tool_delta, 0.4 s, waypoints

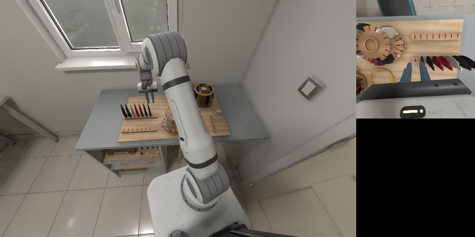R -174 569 591, 3 98 -19, -99 0 -13, 20. Base. Head -20 52. Camera 760, 0 78 62, 100 0 0

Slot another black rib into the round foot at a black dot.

R476527517498500507500
